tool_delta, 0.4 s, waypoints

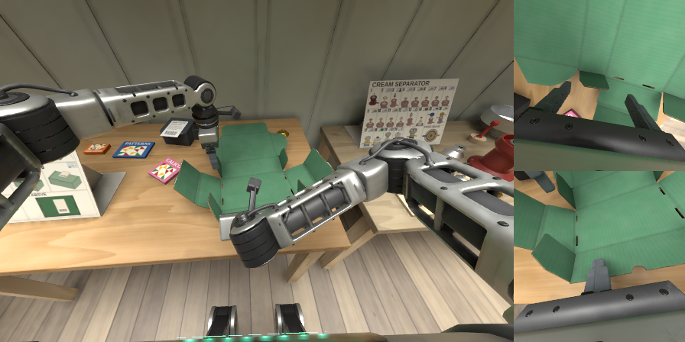R -40 430 219, -17 79 59, 98 8 18, 0. L -139 393 423, 0 100 1, 16 0 -99, 99. Base. Head -2 48. Camera 509, 0 75 66, 100 0 0

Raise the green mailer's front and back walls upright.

R469503530500500500500 L500500501 E500500
